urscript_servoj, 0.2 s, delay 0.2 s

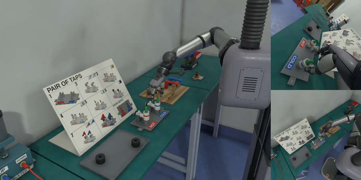R joints 121 82 44 128 -86 -38 -17, 394 -165 98, 1 1 -100, 56 83 1, 30, tips 13 10 104, 13 69 105, 5 37 62, -8 33 56. Torso joints 767. Base. Camera 228 861 639, 23 -87 -43, -97 -25 -3
servoj([2.1041, 1.4338, 0.7664, 2.2365, -1.4986, -0.6709, -0.3013])
rq_move(159)
set_thumb([0.013, 0.010, 0.104])
set_index([0.013, 0.069, 0.105])
set_middle([0.005, 0.037, 0.062])
set_ring([-0.008, 0.033, 0.056])
set_torso([0.767])
set_base([0.000, 0.000, 0.0000])

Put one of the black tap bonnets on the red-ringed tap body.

servoj([2.1364, 1.3328, 0.7986, 2.2625, -1.5079, -0.6665, -0.1652])
set_ring([-0.008, 0.033, 0.055])
set_base([0.000, 0.000, -0.0001])
